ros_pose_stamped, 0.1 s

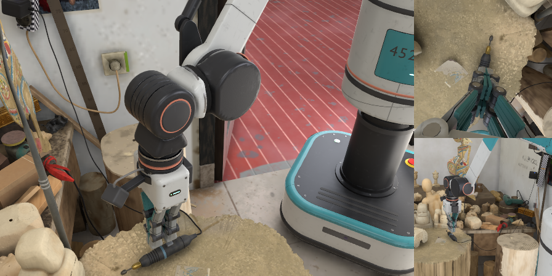R 737 -286 61, 6 -3 -100, -47 -89 0, 0. Camera 1057 -23 575, -70 -38 -61, -48 88 0
pose: {position: {x: 0.7368, y: -0.2855, z: 0.0611}, orientation: {x: 0.970, y: -0.239, z: 0.034, w: 0.008}}
gripper: {position: 0.0000}

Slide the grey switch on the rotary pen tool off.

pose: {position: {x: 0.7367, y: -0.2858, z: 0.0561}, orientation: {x: 0.970, y: -0.239, z: 0.034, w: 0.008}}
